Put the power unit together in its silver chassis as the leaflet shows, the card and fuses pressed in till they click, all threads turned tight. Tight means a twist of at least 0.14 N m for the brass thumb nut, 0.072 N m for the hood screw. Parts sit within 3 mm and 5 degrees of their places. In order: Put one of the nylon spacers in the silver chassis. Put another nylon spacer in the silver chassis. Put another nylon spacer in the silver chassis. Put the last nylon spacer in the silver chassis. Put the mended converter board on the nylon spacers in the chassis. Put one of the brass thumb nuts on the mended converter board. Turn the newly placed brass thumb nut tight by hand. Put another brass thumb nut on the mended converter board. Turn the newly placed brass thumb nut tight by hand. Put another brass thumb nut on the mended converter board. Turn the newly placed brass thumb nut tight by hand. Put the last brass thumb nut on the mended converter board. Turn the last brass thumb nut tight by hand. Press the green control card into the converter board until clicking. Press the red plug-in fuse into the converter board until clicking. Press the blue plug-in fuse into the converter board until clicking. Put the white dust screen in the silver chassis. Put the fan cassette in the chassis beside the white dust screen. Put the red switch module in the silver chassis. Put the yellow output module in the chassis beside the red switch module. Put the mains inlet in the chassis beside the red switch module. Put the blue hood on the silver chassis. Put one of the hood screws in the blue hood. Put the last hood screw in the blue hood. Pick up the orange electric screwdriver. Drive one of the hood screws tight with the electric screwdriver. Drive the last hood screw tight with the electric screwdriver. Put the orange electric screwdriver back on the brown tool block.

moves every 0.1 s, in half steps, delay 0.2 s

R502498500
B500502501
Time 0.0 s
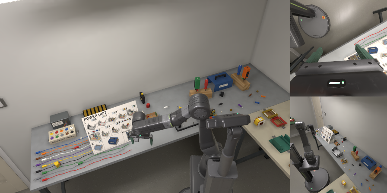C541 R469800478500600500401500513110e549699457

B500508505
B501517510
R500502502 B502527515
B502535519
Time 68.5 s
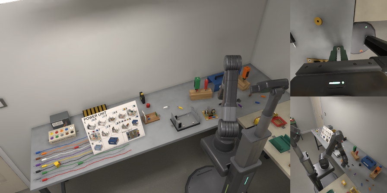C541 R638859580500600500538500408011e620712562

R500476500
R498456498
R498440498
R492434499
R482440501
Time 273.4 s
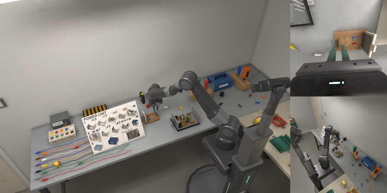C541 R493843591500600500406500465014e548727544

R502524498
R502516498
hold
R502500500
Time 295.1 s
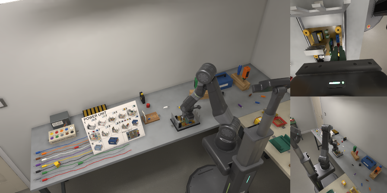C541 R554853563496600499534500406004e573708534

hold
hold
R500498500500500500510
R500498500500500500505
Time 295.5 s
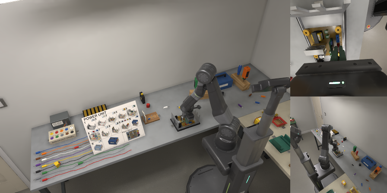C541 R554853563496600499534500406004e573708534

hold
hold
hold
hold
R502498498
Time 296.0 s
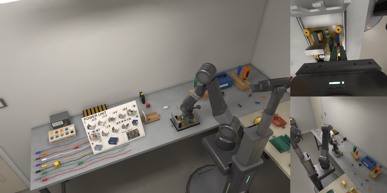C541 R554853563496600499534500406008e573708534

R502488498
R502476500
R502462500
R502454500
R502460498
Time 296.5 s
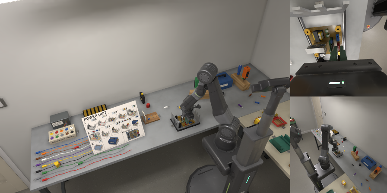C541 R554850563496600499534500406008e576706533

R502474498
R502488500
hold
hold
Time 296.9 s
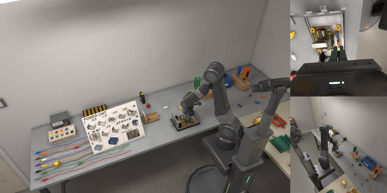C541 R554842563496600499534500406008e583702528

hold
R500490498500500500518
R500478498
R502458500
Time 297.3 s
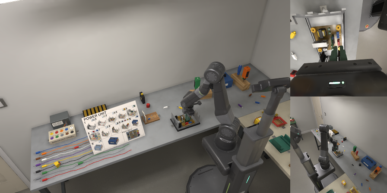C541 R554842563496600499534500406008e583702528

R500446502
R488446503500500498500
R473458506
R449478514
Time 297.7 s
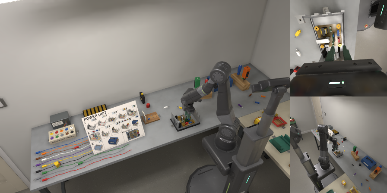C541 R554834563496600499534500406026e590699523

R426496520500500498500
R404506524500500496500
R389508527
R383512530500500498500
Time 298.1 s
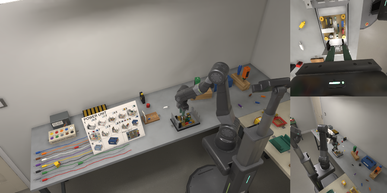C541 R541829566498600499534500406026e588700523

R383516530502500498500
R383524530
R383530528
R389534527
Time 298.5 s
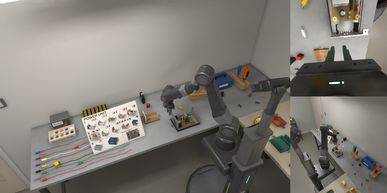C541 R516832572501600500534500406026e570708529

R397534525
R410528522
R422524520
R439518515
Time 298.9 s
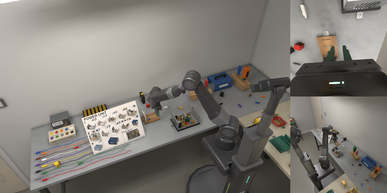C541 R493839578501600500534499406026e552720535

R453514512
R471508508
R484504505
R494500499
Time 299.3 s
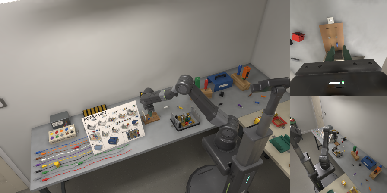C541 R480843581500600500534500406026e542730538

hold
hold
hold
R502498500
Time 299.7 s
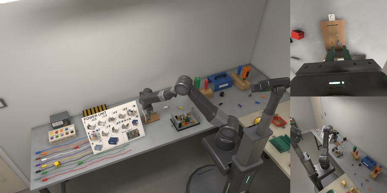C541 R478844582500600500534500406026e541732538

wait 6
R504496498
hold
hold
hold
R502508498500500500490
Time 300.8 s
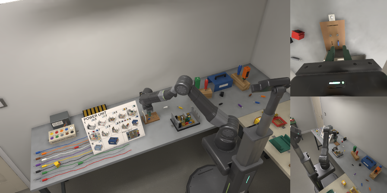C541 R478843582500600500534500406026e541732538

R502518498
R502530500
R502538500
R502540500
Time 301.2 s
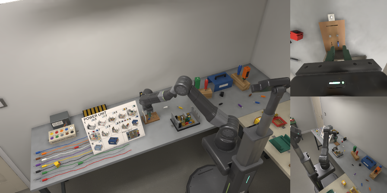C541 R478846582500600500534500406024e540733539

R502534498
R502524498
R502516498
hold
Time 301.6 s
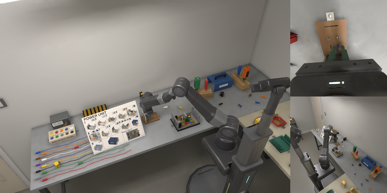C541 R478855582500600500534500406016e537737540

hold
hold
R502498500500500500484
hold
hold
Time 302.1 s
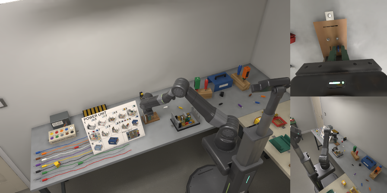C541 R478856582500600500534500406016e536738540

hold
hold
hold
hold
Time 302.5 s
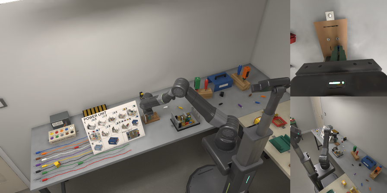C541 R478856582500600500534500406004e536738540

hold
R502488498
R502476498
R502454498
R506438499
R520434496
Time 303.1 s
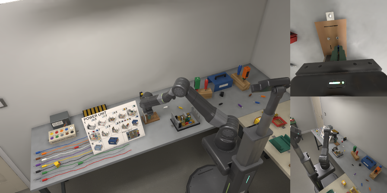C541 R478853582500600500534500406004e537737540

R539440491
R565450485
R590456481
R608458479
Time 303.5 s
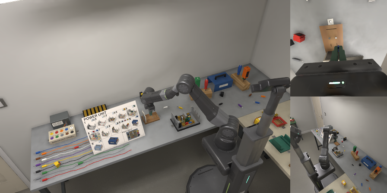C541 R483840581500600500534500406004e544729538

R618456476
R623460474
R625466474
R625476474
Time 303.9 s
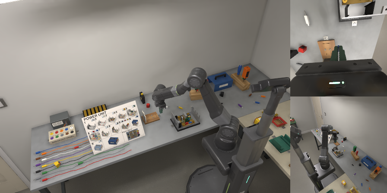C541 R506831576500600500534500406004e560714533

R627484475
R627490475
R622492476
R610494477
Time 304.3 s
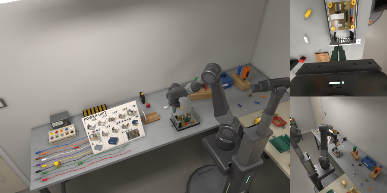C541 R530827572500600500534500406004e579703527

R596496480
R576504484
R559516489
R535538495
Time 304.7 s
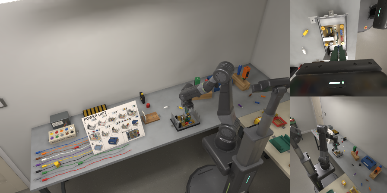C541 R555826566500600500534500406004e594698521

R516556497
R504568498
R500568500
R502562500
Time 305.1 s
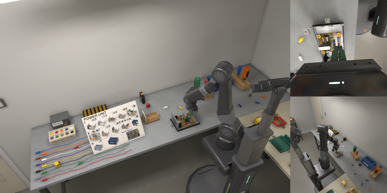C541 R562835565500600500534500406004e593699523

R502550500
R502536500
R500522500
hold
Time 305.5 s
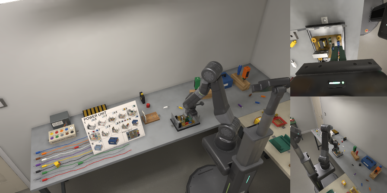C541 R562848565500600500534500406004e581704532

R502502498
hold
hold
hold
